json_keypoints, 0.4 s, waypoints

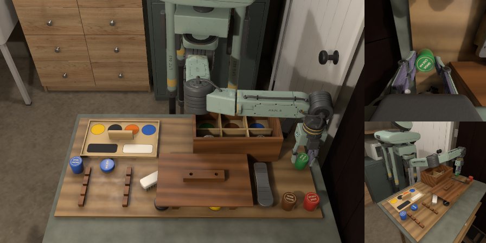R 594 396 57, 0 0 -100, 15 -99 0, 42. Base. Camera 1466 131 1097, -68 -11 -72, -15 99 -1
{"arm": {"points": [594.0, 396.3, 177.3, 589.4, 426.9, 57.3, 598.6, 365.5, 57.4]}, "base": [0.0, 0.0, 0.000]}

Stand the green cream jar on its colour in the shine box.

{"arm": {"points": [589.0, 382.8, 276.2, 585.1, 409.0, 156.2, 593.0, 356.5, 156.2]}}
